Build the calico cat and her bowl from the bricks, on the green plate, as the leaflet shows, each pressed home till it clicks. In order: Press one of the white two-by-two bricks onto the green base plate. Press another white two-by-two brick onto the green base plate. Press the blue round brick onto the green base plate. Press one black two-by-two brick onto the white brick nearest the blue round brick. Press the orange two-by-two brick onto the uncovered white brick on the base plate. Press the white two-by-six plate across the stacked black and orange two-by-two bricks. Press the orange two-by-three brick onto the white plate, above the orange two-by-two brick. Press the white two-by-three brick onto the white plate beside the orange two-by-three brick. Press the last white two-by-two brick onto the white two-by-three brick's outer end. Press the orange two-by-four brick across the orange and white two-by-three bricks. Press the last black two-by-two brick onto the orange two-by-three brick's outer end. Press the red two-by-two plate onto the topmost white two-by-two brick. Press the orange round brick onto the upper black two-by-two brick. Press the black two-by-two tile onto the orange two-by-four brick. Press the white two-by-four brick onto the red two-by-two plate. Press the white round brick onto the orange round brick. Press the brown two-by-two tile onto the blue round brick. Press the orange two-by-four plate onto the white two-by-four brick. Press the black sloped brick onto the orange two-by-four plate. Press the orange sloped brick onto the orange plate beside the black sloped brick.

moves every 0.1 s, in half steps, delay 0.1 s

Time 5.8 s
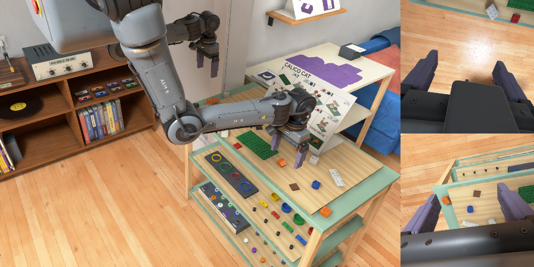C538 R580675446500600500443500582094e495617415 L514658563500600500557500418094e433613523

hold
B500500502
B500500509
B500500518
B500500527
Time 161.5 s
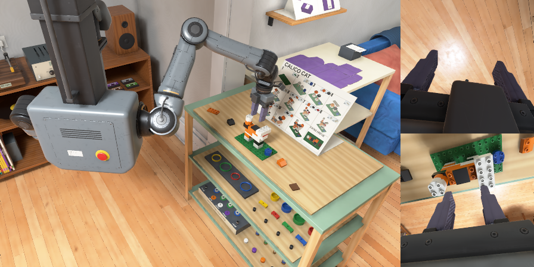C538 R572697531494600497553500415044e500606534 L379787608500600500600500493094e360742520

R549504396493512513500
R549510398495512512500
R549516398495512510500
R549524398493512511500
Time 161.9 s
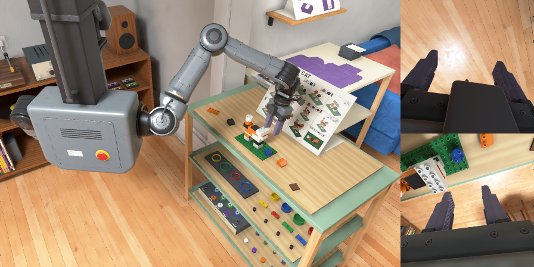C538 R584698508484598493544501410047e518606523 L379787608500600500600500493094e360742520

R549530400493512511500
R548536405495512510500
R546542407495512510500
R544554411497512510500
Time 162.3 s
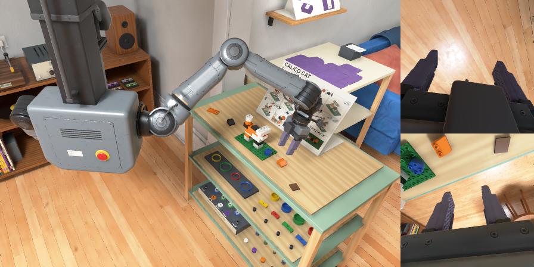C538 R595705486475596490536500407047e536613509 L379787608500600500600500493094e360742520

R541564419497510510500
R528566440496508506500
R517562461498506504500
R511548481
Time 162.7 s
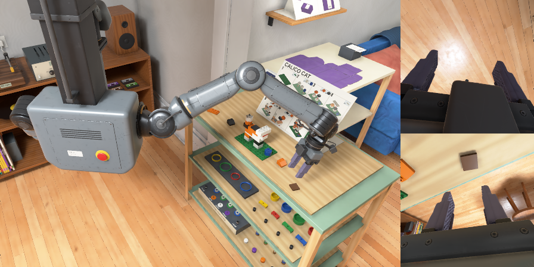C538 R602719470467594490529500404047e549625493 L379788608500600500600500493094e360742520

R506532494
R502516498
hold
hold
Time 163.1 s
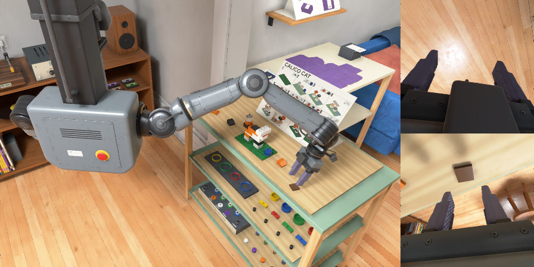C538 R603725469467594490528500404047e553630490 L379787608500600500600500493094e360742520

hold
R500510502
R500520502
R500526500
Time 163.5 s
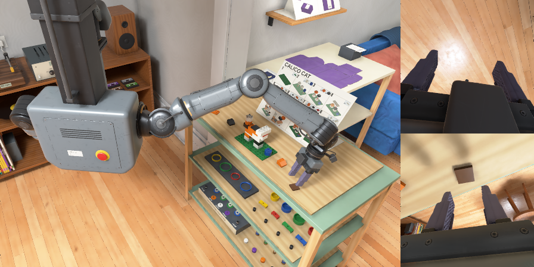C538 R603726469467594490528500404047e553631491 L379787608500600500600500493094e360742520

R500530498
R500530500
R500526500
R500520500
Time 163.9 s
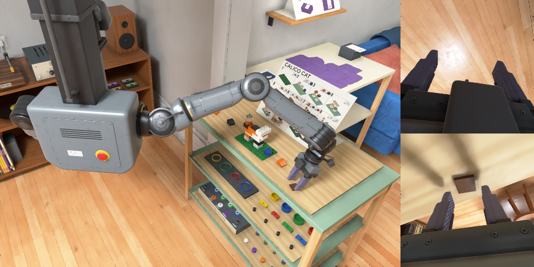C538 R603733469467594490528500404047e554635491 L379787608500600500600500493094e360742520

R500514500
R502506500
hold
hold
